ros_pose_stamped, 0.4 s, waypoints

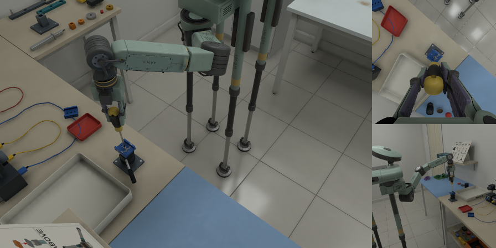R 750 98 262, 0 0 -100, -62 79 0, 31. Base. Camera 1116 716 1025, -48 -43 -76, -65 76 -1
pose: {position: {x: 0.7504, y: 0.0984, z: 0.2616}, orientation: {x: -0.326, y: 0.946, z: 0.001, w: 0.002}}
gripper: {position: 0.0306}
base: {forward: 0.0000, left: 0.0000, turn_left: 0.000}

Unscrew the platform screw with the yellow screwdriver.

pose: {position: {x: 0.7511, y: 0.1009, z: 0.2587}, orientation: {x: -0.725, y: 0.689, z: 0.001, w: 0.002}}
gripper: {position: 0.0000}
base: {forward: 0.0000, left: -0.0001, turn_left: 0.000}
